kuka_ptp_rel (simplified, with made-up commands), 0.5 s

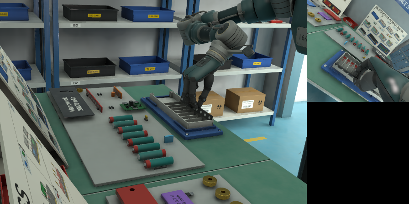R joints 52 49 -74 137 25 -88 78, 423 -72 50, 4 4 -100, 100 5 5, 2, tips 15 37 124, 24 55 125, 7 54 126, -10 43 56, -22 42 51. Torso joints 665. Base. Camera 987 770 419, -42 -84 -35, -90 42 7

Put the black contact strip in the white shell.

PTP_REL {A1 0.00, A2 0.06, A3 0.01, A4 -0.03, A5 0.03, A6 0.10, A7 -0.02}
GRIP(11.9)
SET_thumb({thumb_x -0.2, thumb_y -3.1, thumb_z 0.1})
SET_index({index_x 0.1, index_y 4.6, index_z 0.0})
SET_middle({middle_x 0.1, middle_y 7.4, middle_z 0.1})
SET_ring({ring_x 0.1, ring_y -2.8, ring_z 2.6})
SET_little({little_x -0.1, little_y -1.1, little_z 2.6})
